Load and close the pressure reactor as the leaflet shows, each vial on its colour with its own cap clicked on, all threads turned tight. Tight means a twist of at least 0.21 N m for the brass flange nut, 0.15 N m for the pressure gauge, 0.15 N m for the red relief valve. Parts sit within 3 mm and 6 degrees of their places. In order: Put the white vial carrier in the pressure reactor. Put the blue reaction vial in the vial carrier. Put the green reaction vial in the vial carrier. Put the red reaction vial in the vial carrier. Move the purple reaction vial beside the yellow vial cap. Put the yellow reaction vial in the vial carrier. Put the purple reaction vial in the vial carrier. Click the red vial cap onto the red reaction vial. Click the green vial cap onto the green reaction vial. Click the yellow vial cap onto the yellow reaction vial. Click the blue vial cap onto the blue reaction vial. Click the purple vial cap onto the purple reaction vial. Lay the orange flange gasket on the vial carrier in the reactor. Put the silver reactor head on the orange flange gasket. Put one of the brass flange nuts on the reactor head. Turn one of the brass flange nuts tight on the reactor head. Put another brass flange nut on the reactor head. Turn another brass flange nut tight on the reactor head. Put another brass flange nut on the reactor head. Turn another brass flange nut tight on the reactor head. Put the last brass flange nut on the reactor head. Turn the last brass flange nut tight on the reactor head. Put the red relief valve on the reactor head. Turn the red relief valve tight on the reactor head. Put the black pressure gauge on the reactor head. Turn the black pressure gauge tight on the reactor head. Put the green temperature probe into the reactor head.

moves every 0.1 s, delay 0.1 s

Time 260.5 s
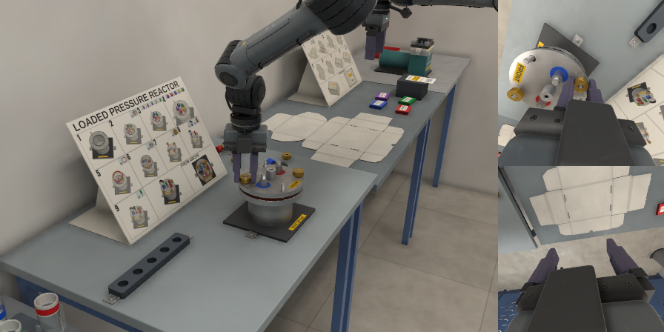C527 R600611672500600500546500589094e683560640 L499650530500600499401500512027e538540480

L500500500500507500500
hold
hold
hold
hold
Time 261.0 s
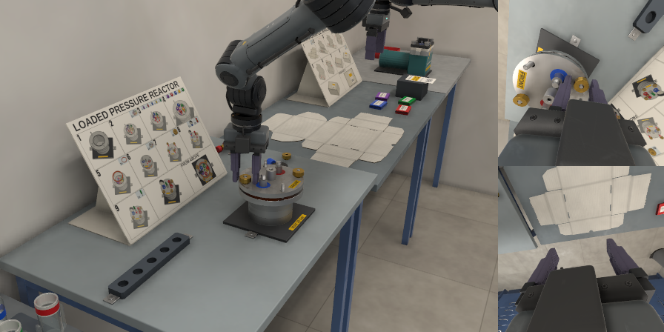C527 R600611672500600500546500589094e683560640 L500650530500600500402500521036e538539480

hold
L500492500
L500483501500500500504
L501477504500498500500
L504475511500496500500
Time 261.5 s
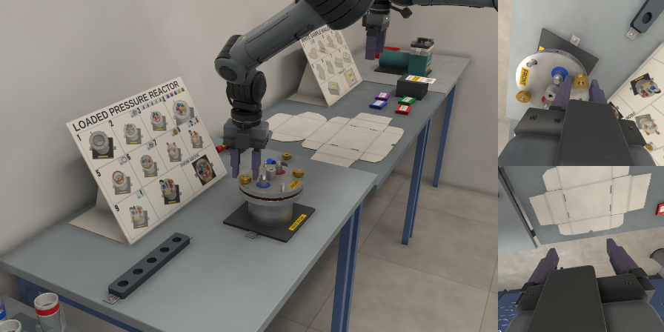C527 R600611672500600500546500589094e683560640 L499647530499600500402499521036e537537479

L510484529500490500500
L516495546500483500500e503529521
L521501556500480499500e505538530
L520501557500479499500e503537536
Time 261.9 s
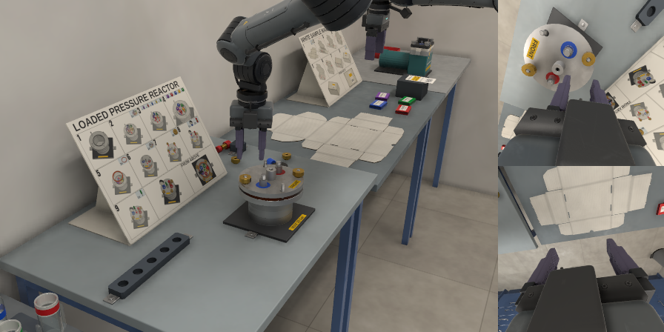C527 R600611672500600500547500589094e683560640 L504640542499600500400499505040e537540482

L518500557500479500500
L519502556500477500500e493525540
L519505551500468500500e489518538
L515508544500459500500e498519537
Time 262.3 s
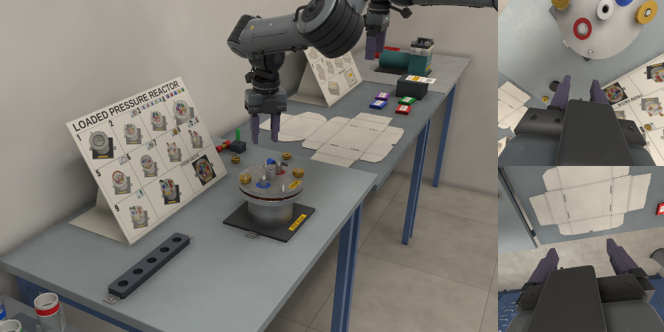C527 R600611672500600500546500589094e683560640 L511640564500600500403500477040e537555499

L512512536500453500500e512522532
L510515528500449500500e520521527
L509515524500447500500e523520523
L509515524500447501500e525518523
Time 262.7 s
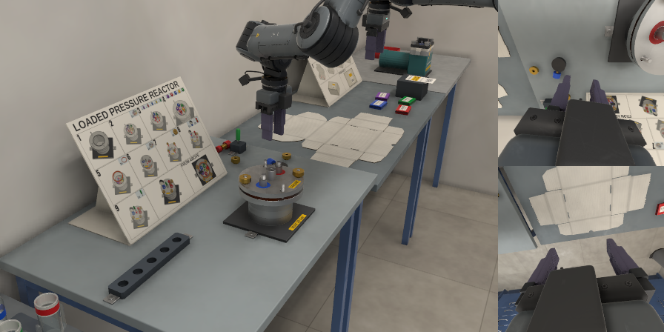C527 R601611672500600500546500589094e683560640 L518645584500600500444500417040e540564514

L509515525500448501500e527517522
L509515525500448500500e528514521
L508515524500448500500e528512519
L508514524500449501500
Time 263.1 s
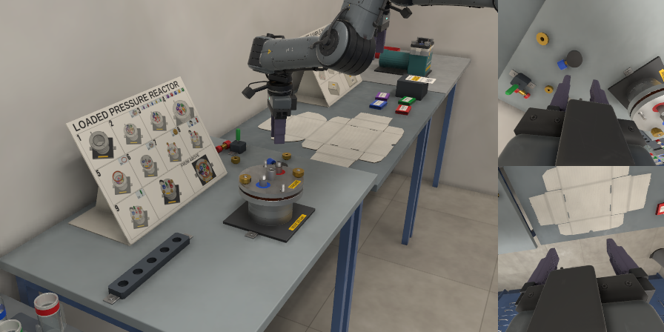C527 R601611672500600500546500589094e683560640 L522652595500600500522500402040e552571524

L508514525500449501500
L508515525501448501500
L508515525501448501500
L509515524500449501500
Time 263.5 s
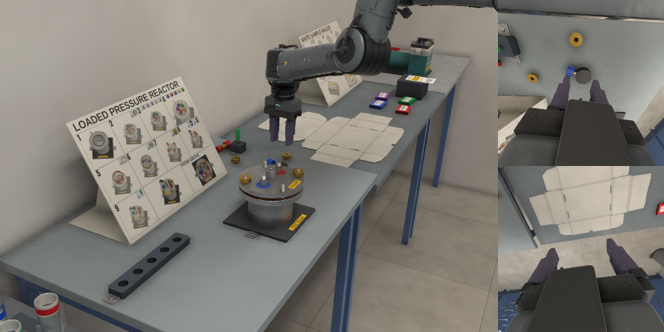C527 R600611672500600500546500589094e683560640 L526659606500600500586499448040e561575533

L508514525500449501500
L507514524500451501500
L506513519500460501500
L505512513501471501500
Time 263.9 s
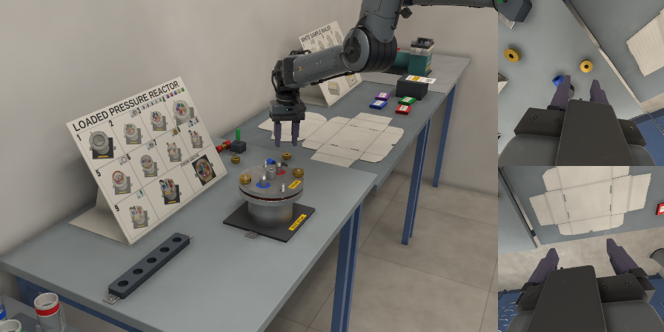C527 R600611672500600500546500589094e683560640 L530665617500600499597500524040e567576543

L502511507501483501500
L500510503
L499506501500499500500
L500503500
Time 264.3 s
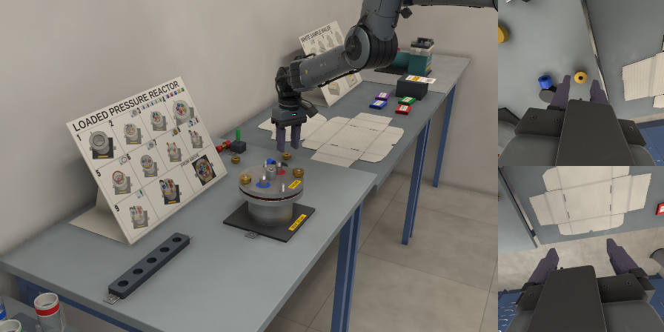C527 R600611672500600500546500589094e683560640 L531670621500600500586500551040e568575549

hold
hold
hold
L500506500
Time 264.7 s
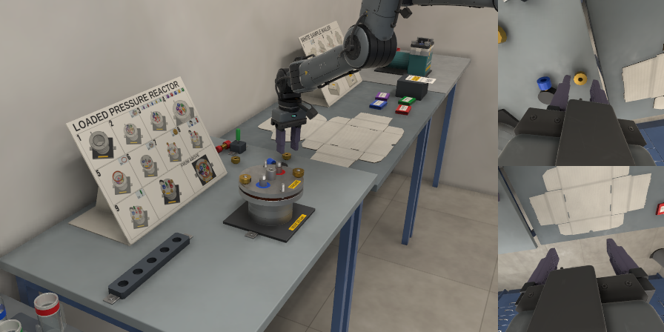C527 R600611672500600500546500589094e683560640 L531671621500600500586500551040e568575549

L500512500
L499512500
L499510500
L500506500
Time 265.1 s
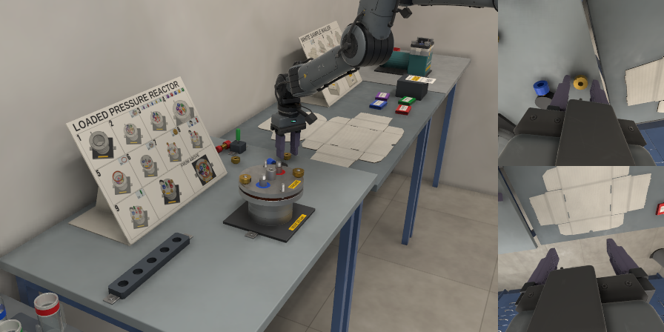C527 R600611672500600500547500589094e683560640 L531676621500600500586500551040e567575551

L500503500
hold
hold
L501500500500500500460
L501500500
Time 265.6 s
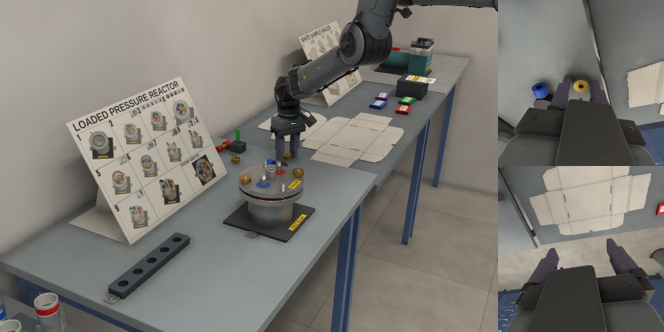C527 R600611672500600500546500589094e683560640 L531677621500600500586500551040e566575552

hold
hold
hold
hold
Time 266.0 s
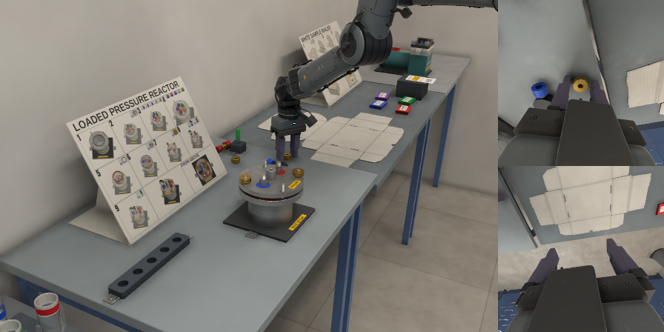C527 R600611672500600500546500589094e683560640 L531677621500600500586500551040e566575552

hold
hold
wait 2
L500494500
L500488500
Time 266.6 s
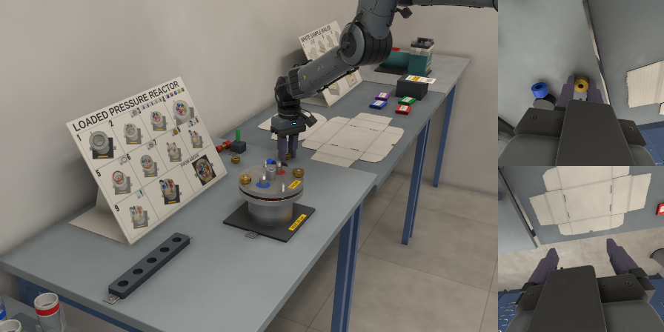C527 R600611672500600500546500589094e683560640 L531677621500600500586500551027e566575552

L500486500
L500487500
L500492500
hold
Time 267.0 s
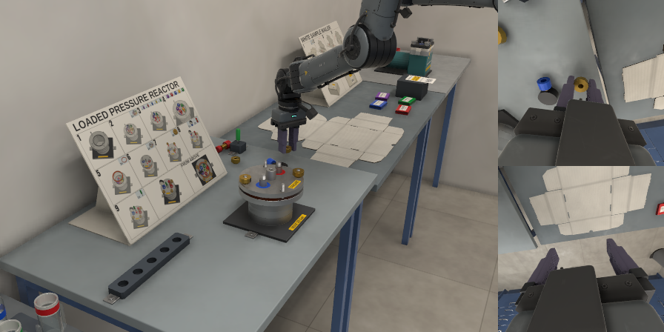C527 R600611672500600500546500589094e683560640 L531671621500600500586500551027e568575549

hold
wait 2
B496499500
B485496500
B470493500
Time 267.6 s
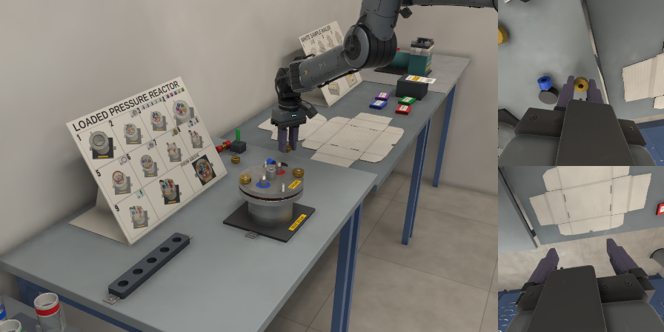C527 R601611672500600500546500589094e683560640 L531671621500600500586500551027e569575549

B457490500
B451489500
B452489500
B460491500
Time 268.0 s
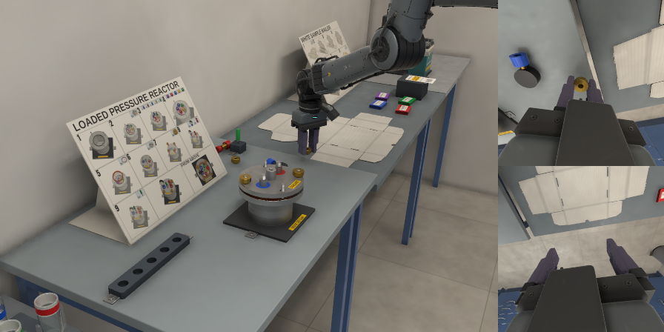C527 R618611668500600500546500589094e700560636 L549671616500600500586500551027e585575545

B472494500
B488497500
hold
hold
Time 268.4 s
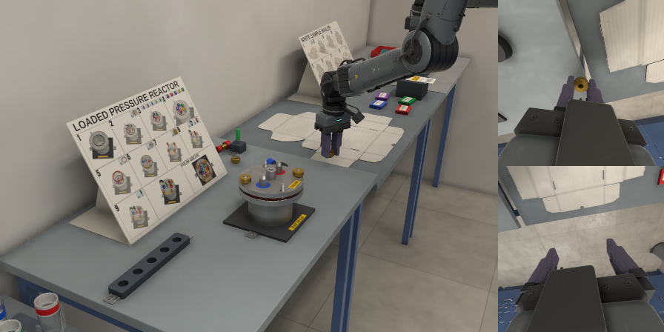C527 R632612664500600500546500589094e713560632 L562671613500600500586500551027e599575541

hold
hold
hold
hold
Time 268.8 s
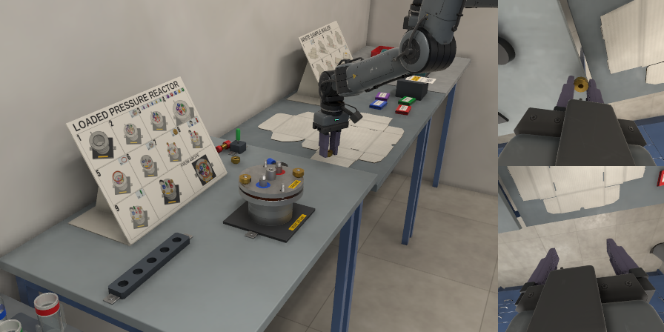C527 R630611664500600500547500589094e713560633 L561671613500600500586500551027e598575541

hold
L497497494500491500500
L494494486500479500500
L491490477500465500500
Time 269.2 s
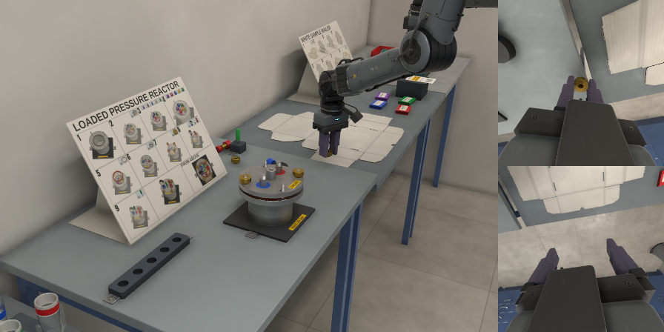C527 R630611664500600500546500589094e713560633 L560671613500600500585500553027e599575541

L488486470500453500500
L486485466500448500500
L485485465500447500500
L485484466499447500500
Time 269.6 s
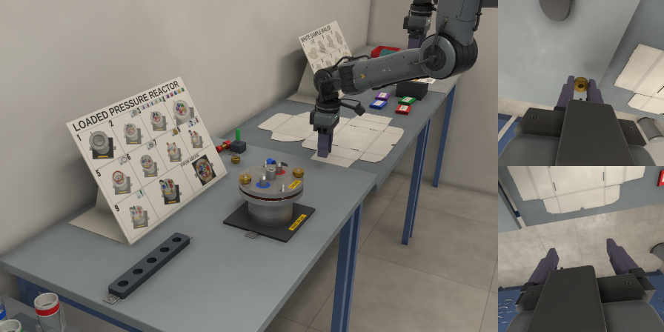C527 R630611664500600500546500589094e713560632 L556665602500600500540500592027e609576535

L485484466499447500500
L484485466499447501500
L485485466499447501500
L485484466500447500500
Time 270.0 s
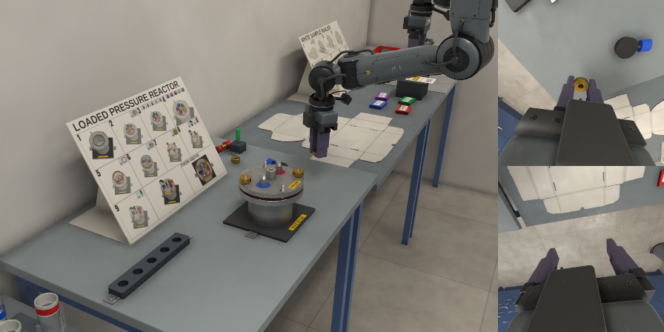C527 R630611664500600500546500589094e713560632 L549659586500600500460500592027e617575535

L484484466500447500500
L484485466499447500500
L484485467499447500500
L484484467500447500500
